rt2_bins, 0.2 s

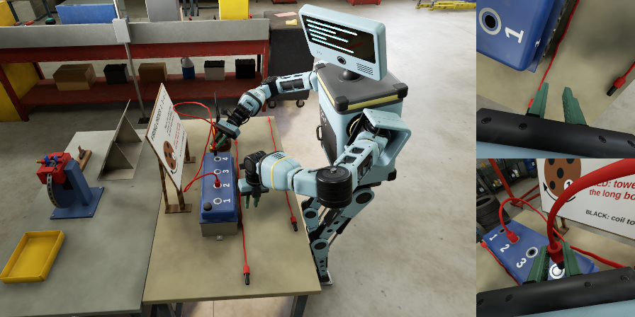R 591 -33 229, 64 64 -43, 71 -70 1, 22. L 449 296 176, 8 5 -100, -97 -22 -9, 25. Base. Camera 524 1100 1083, -3 -77 -64, -100 5 -1

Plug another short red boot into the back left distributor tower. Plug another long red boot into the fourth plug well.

0 124 128 126 128 128 128 254 128 164 112 148 131 114 196 128 128 128
